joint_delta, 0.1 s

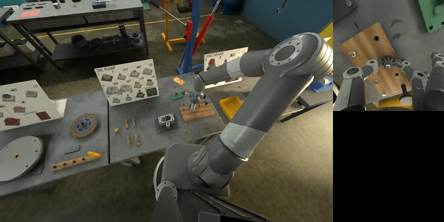R joints 33 38 43 121 -55 44 35, 514 27 41, 0 0 -100, 99 -11 0, 29, tips 0 -28 175, 30 114 166, 0 24 178, -30 112 168. Torso joints 759. Base. Head 8 60. Camera 6 166 792, 50 7 -87, 14 -99 0

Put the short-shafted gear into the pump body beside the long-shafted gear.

R500500501500501501500486t500510497i500492505m500482494r500494504 E500500
